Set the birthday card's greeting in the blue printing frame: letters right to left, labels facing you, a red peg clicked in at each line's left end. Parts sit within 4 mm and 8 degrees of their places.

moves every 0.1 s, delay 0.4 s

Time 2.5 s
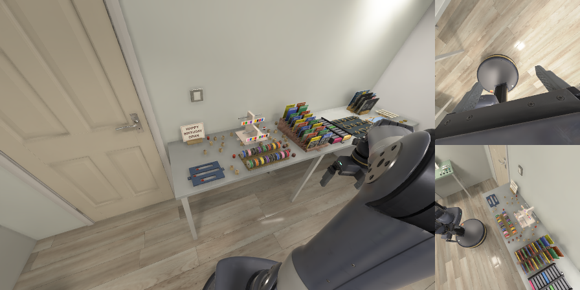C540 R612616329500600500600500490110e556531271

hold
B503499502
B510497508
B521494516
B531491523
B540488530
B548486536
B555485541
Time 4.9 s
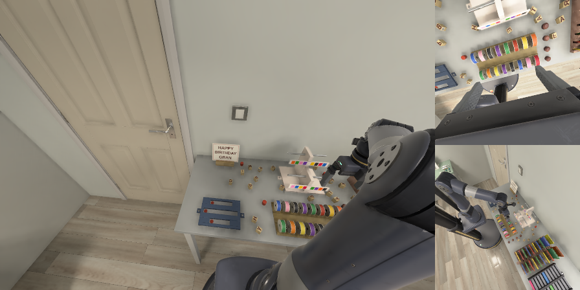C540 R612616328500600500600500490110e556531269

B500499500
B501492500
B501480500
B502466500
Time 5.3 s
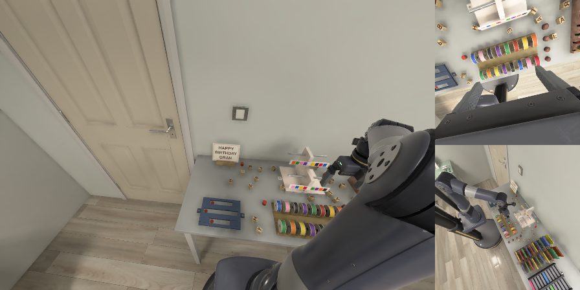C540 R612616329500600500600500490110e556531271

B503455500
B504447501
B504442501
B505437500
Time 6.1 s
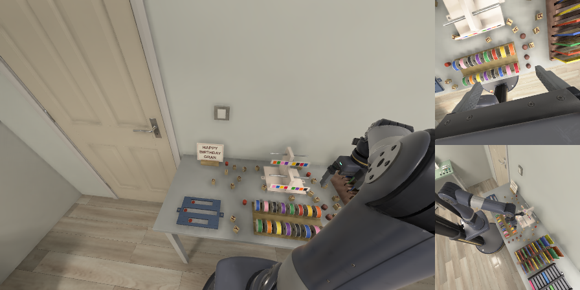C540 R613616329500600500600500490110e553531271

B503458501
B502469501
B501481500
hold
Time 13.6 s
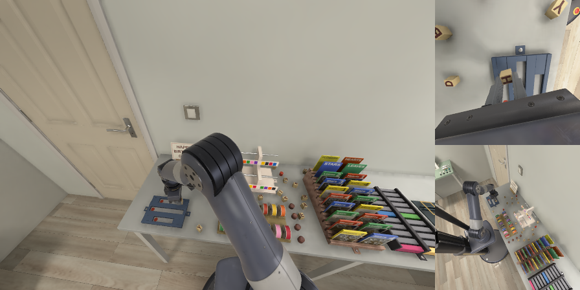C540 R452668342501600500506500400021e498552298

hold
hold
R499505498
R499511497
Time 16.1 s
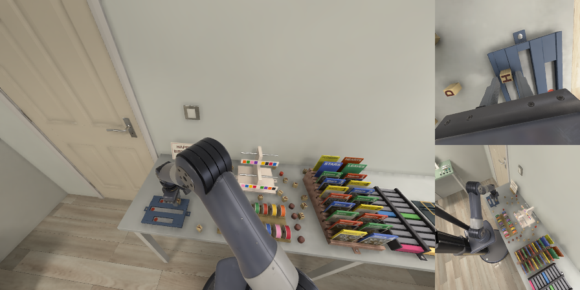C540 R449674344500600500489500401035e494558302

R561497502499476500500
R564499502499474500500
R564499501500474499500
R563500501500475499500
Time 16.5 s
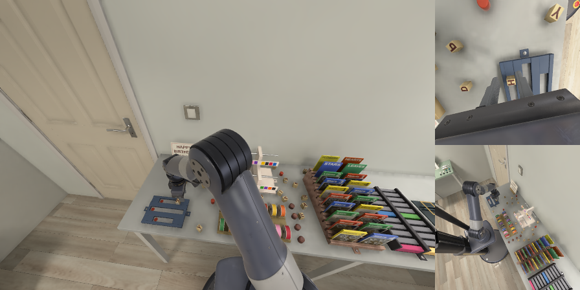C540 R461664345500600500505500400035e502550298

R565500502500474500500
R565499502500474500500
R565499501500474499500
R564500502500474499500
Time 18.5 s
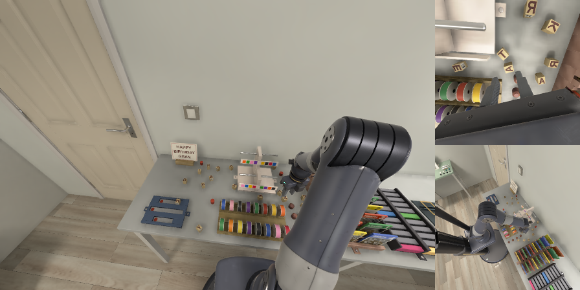C540 R589666350500600500597501525035e563543299

hold
hold
hold
R499500499
hold
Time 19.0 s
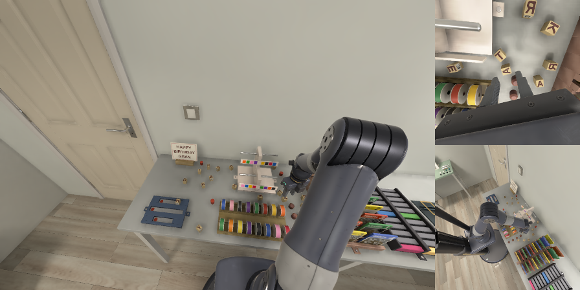C540 R589667350500600500596500526035e565545301

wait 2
R500509500500501500500
R500518499
R500523499500501500500
R500521499
R500516500
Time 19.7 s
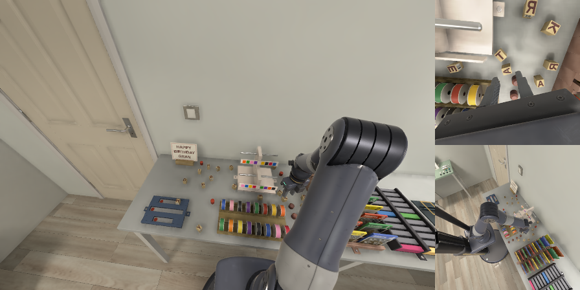C540 R589668350500600500596500526035e565544301

R500510500
hold
R500500499
hold
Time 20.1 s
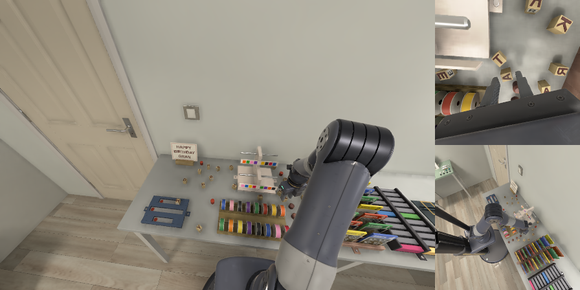C540 R589676350500600500597500525035e567549306

hold
R500499499500500500465
hold
hold
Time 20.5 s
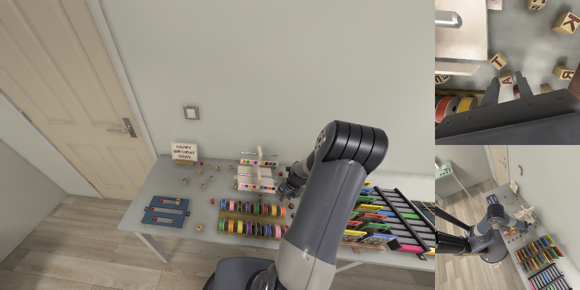C540 R589679350500600500597500525035e568550308

R500500500
R500499500
R500496500
R500490499
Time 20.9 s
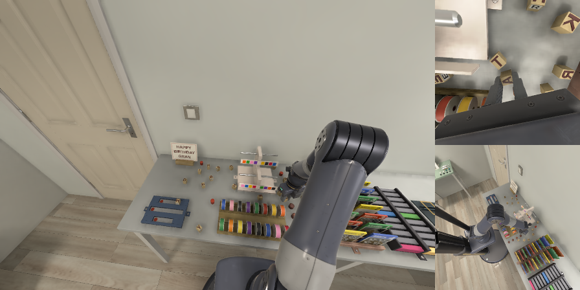C540 R589679350500600500597500525021e568550308

R500476499
R497463499500501500500
R488456499500505500500
R476458499500510500500
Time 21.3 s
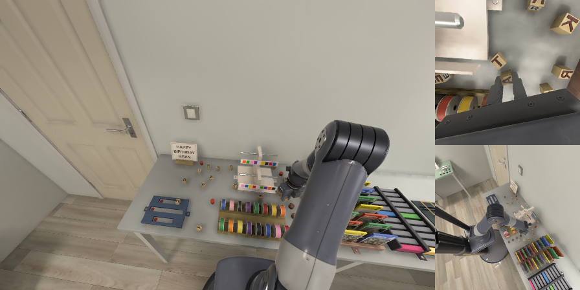C540 R589678350500600500597500525021e568550307

R459471498500515500500
R445485498500520501500
R438494498500523501500
R437498497500524500500
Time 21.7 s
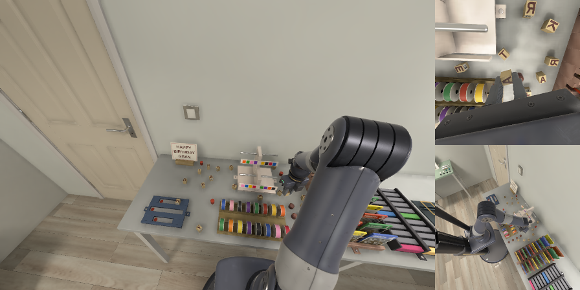C540 R585662350500600500598500520021e562543299

R436500497500525500500
R437500498500524501500
R436501498500524501500
R436501498501525501500
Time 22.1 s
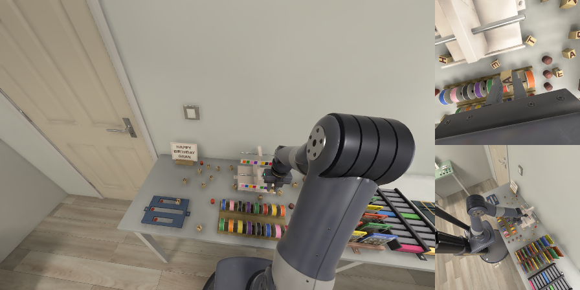C540 R562656349501600500599499489021e551537292

R436500498501525501500
R436500498500524501500
R435501498500524501500
R435501498500525501500
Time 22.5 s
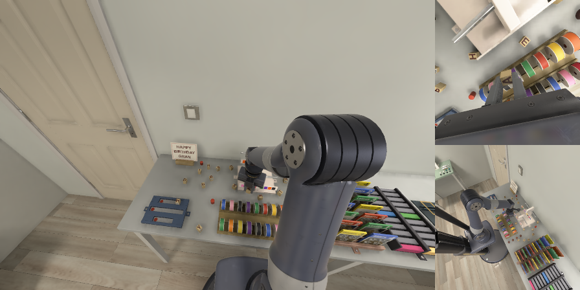C540 R534656348501600500589499454021e540536290

R436500498500525501500
R436500498500525501500
R437500499500524501500
R436500499500524501500
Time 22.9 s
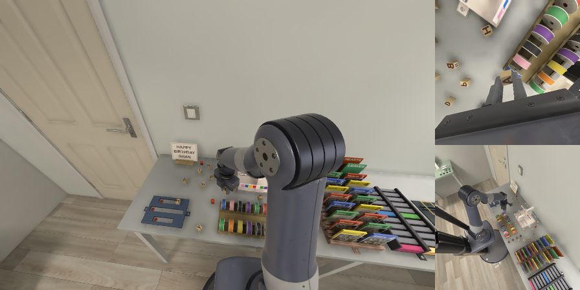C540 R506656347501600500567500425021e529537291

R436501498501524500500
R436501498501525500500
R439504498500524501500
R446510498500521501500
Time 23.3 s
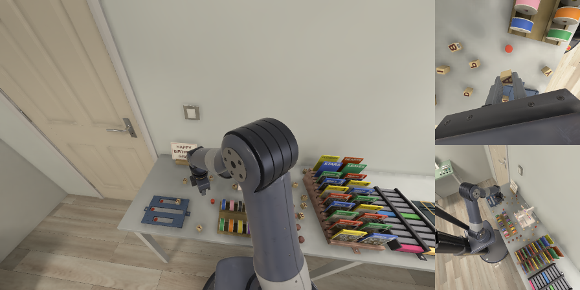C540 R479656346500600500535500406021e517541293

R463521499500515501500
R479528499500509501500
R492524500
R498515500
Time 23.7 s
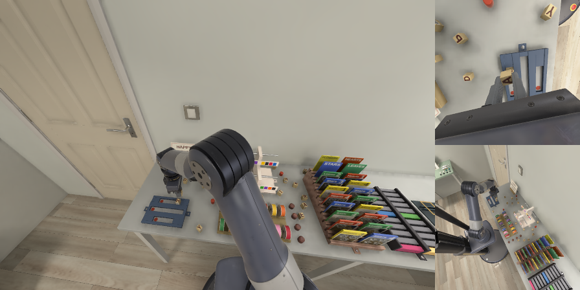C540 R452657345501600500501500400021e502549296

R501507500
hold
hold
hold
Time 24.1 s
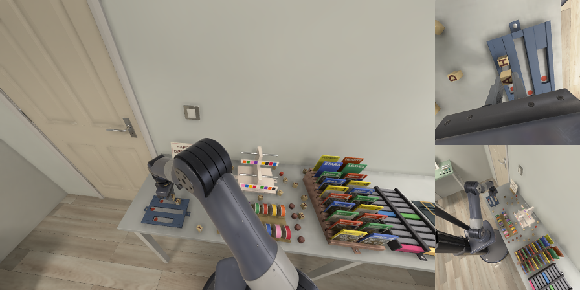C540 R443667345500600499489500401021e493557300

hold
hold
R501498499
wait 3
R502505500
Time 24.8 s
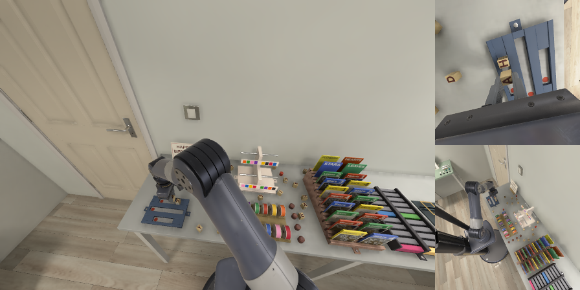C540 R443669345500600500489500401021e493558300

R502511500
R501513500
R501511499
R502509499
R503507499501500500500
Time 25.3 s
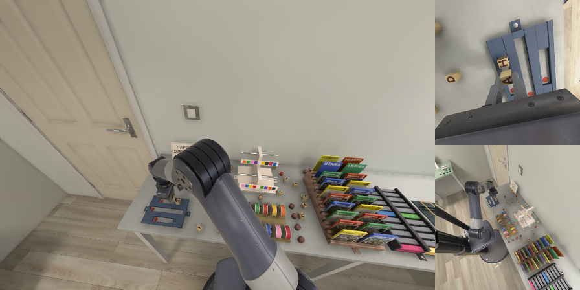C540 R443669345500600500489500401021e493558300

R503505499
R504506498
R503504498
R502503498
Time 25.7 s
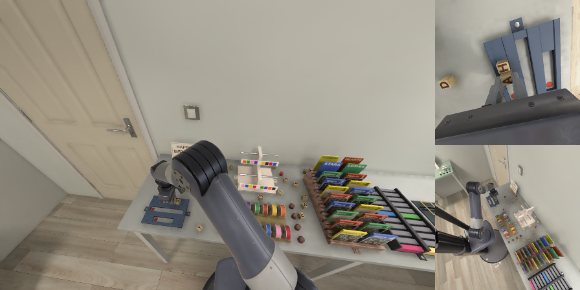C540 R444674345500600500489500401021e491560302

hold
hold
R501500498499500500514
R501499498
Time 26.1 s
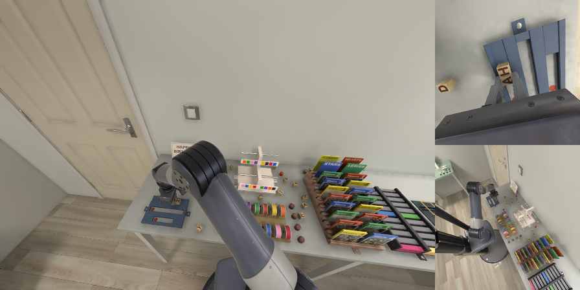C540 R445677345500600501489501401021e491561302

R500498499
R500497500
R501494500
R501489500
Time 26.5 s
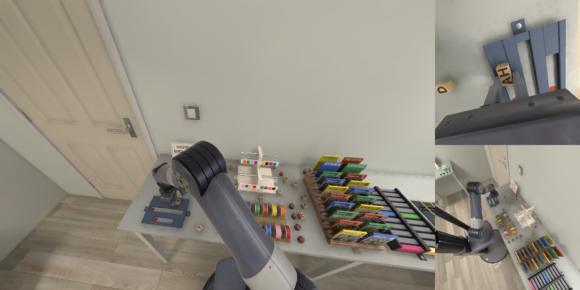C540 R445677344500600500489500401029e491561302

R503481502500497500500
R507475506500493500500
R517481516500482500500
R526490526500470500500
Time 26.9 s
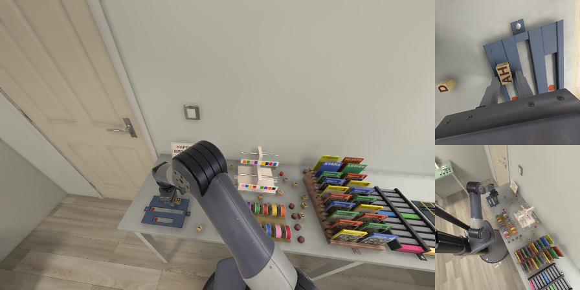C540 R445675345500600500489500401035e491561302

R533497533500463500500
R537499537500459500500
R539500538500457500500
R539500538500456500500
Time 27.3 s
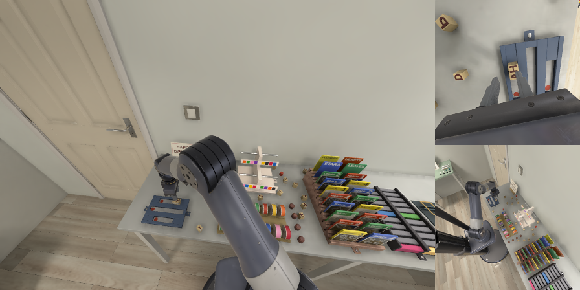C540 R449668350500600500509500400035e495557302

R538499538500456500500
R537499538500456500500
R538500538500456500500
R538500538501456500500
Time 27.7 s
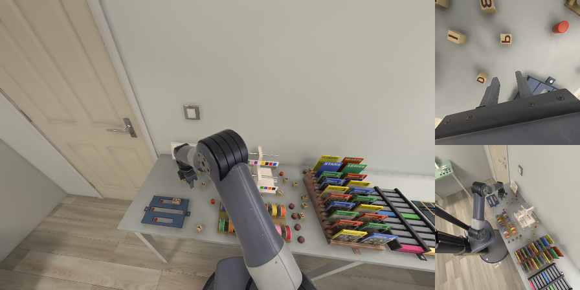C540 R465667366500600500565500424035e503558309

R538499538501456500500
R538498538500456500500
R536499535500459500500
R531500530500464500500
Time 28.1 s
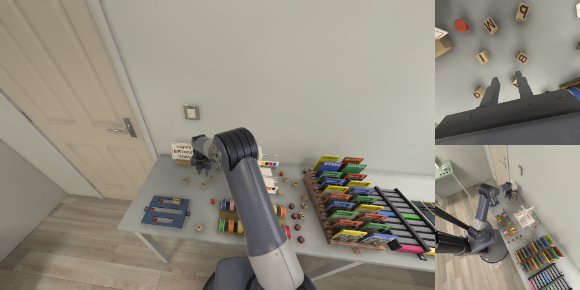C540 R481667383500600500598500480035e511562318

R521499520501476500500
R511499510501487500500
R504498503
R502499501
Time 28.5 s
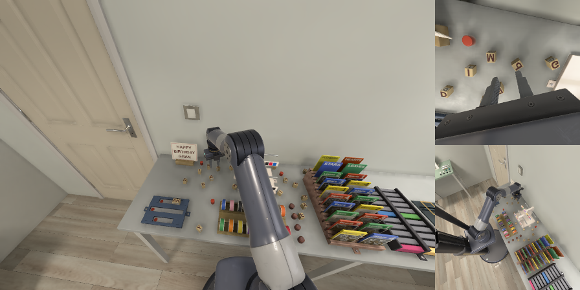C540 R497667399499600499591501541035e519569327

R501499499500500500500
hold
R500501499500499500500
R499508497500497500500
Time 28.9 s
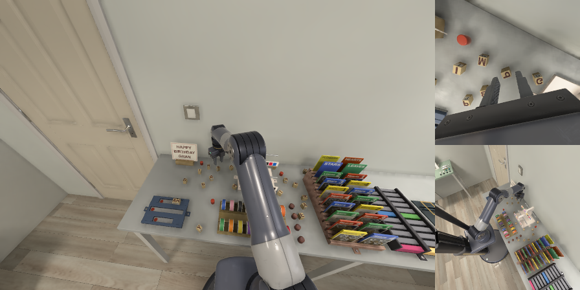C540 R501667404499600500583501556035e522572330

R499517495500495500500
R499521496500496500500
R499521498500497500500
R500516499
R501509498
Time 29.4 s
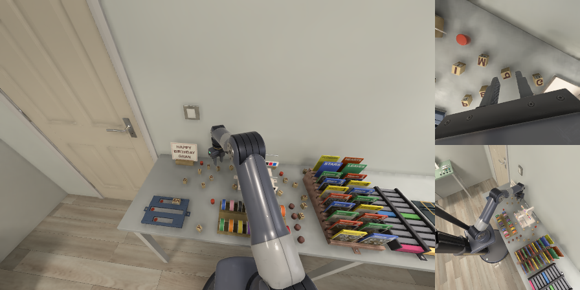C540 R501669404500600500581501558035e521573330

R501503499
hold
hold
hold
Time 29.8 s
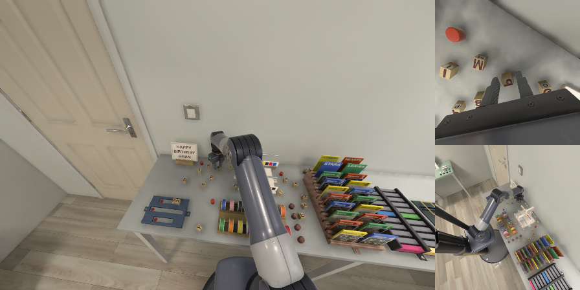C540 R500678403500600499579501562035e520577332

R501499499501500500465
hold
hold
hold
hold
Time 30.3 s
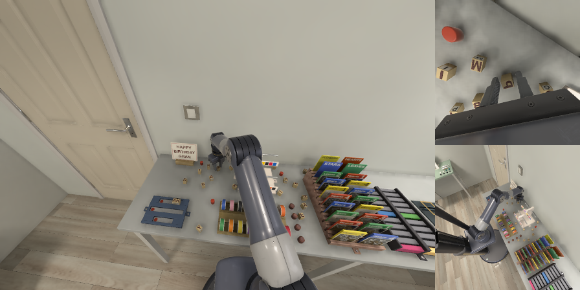C540 R500679403500600499579501562035e520577333

hold
R500496499
R500492499
R500482498
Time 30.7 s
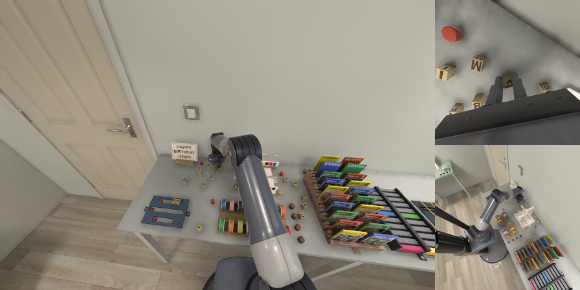C540 R500679403500600500579500562021e520577332

R499471497
R491468490500497500500
R479476479499492500500
R468486469500488500500
R460493462500485500500
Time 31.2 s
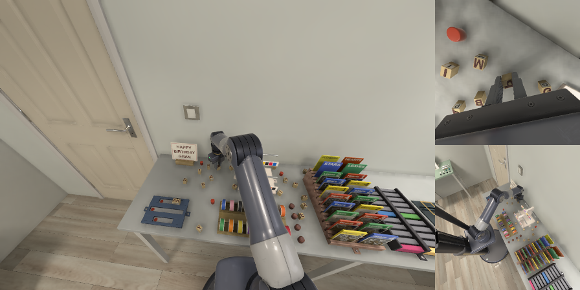C540 R500675402500600500579500562021e520575331

R456497458500483500500
R454499456500483500500
R455499456500483500500
R455499456499483500500
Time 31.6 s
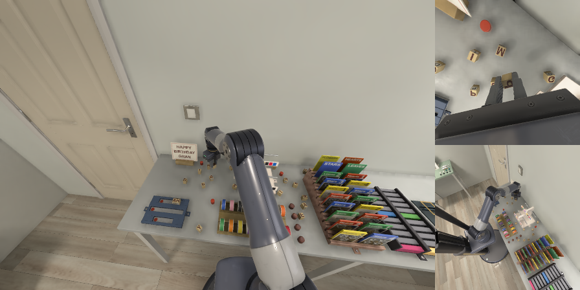C540 R491665395500600500572500570021e517566324

R455499457499483501500
R455500457500483501500
R455499457500483500500
R456499458500483500500
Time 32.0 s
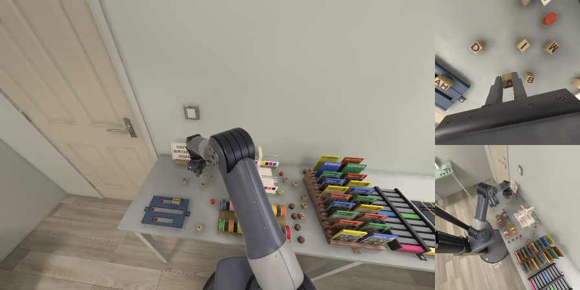C540 R472665376501600501552499586021e508560314

R463501464500486501500
R473504473499490501500
R484507484499493500500
R493508494
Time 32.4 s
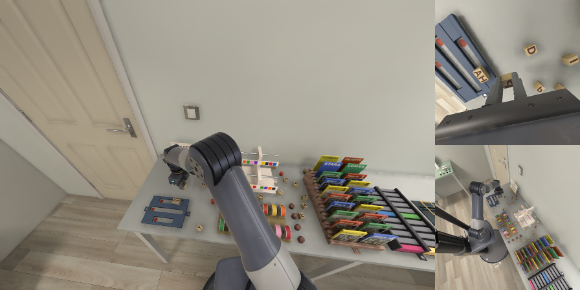C540 R452665358501600500528500596021e498558305

R498506498
hold
hold
hold
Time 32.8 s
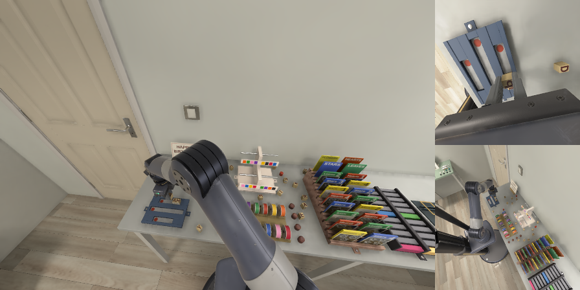C540 R439667346500600500512500599021e491559300

R502505501
R503511501
R502513501
R501511500
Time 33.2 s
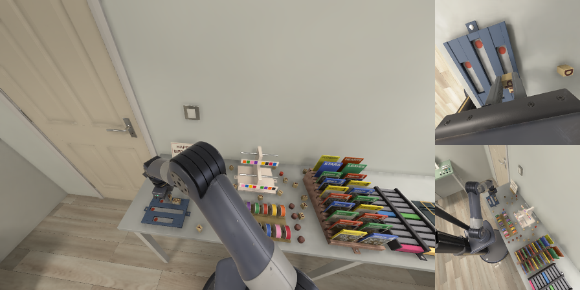C540 R439668345500600500511500599021e490560300

R502509499
R503507499
R503505499
R503503499
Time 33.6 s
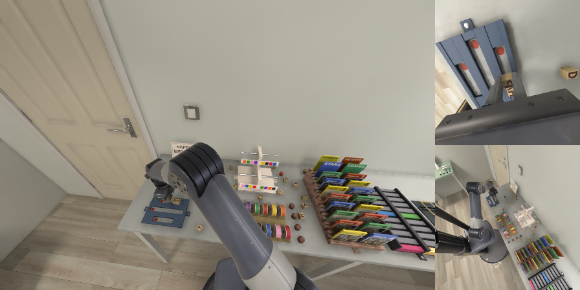C540 R439673346500600500511500599021e489562302

R503503499
R503503499
hold
hold
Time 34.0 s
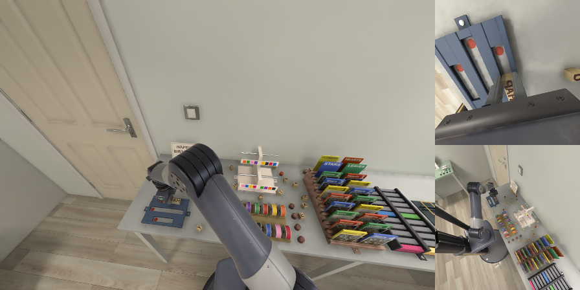C540 R440676346500600500511500599021e489563303

hold
R502500499500500500514
R502499499
hold
R501497500
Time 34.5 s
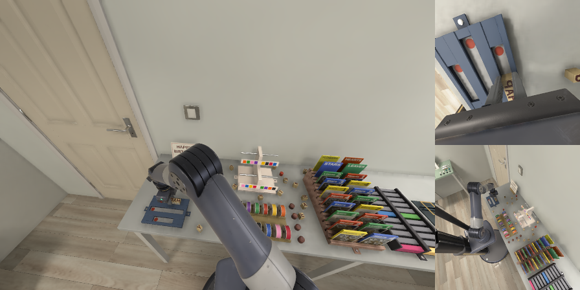C540 R440677346500600500511500599021e489563303

R501494500
R501489500
R504481501500499500500
R509475504500498500500
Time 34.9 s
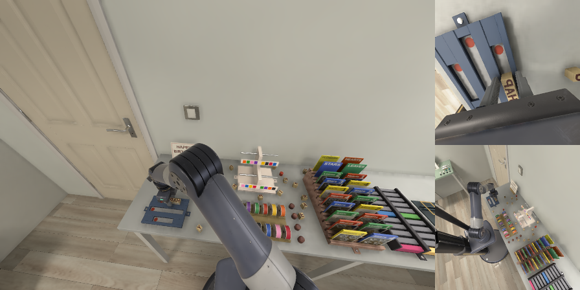C540 R440677345500600500511500599035e489563303

R521481512500494500500
R534491521500491500500
R543497526500488500500
R547499528500486500500
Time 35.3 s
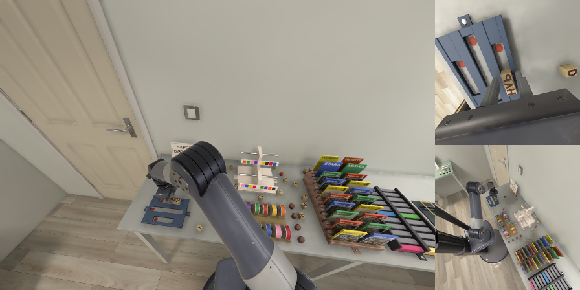C540 R441671346500600500510500599035e491561302

R549499529500486500500
R548499530500486500500
R545499528500487499500
R540500524500489499500
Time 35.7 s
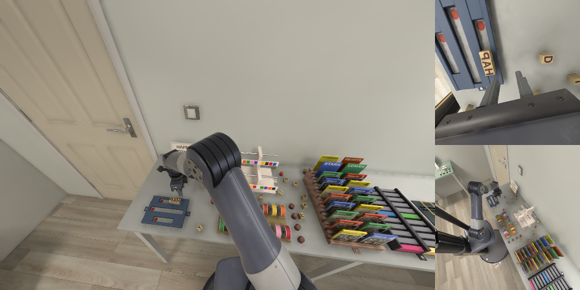C540 R456667356500600500495500600035e499556304

R527500516501492500500
R515499508501496500500
hold
R502499500
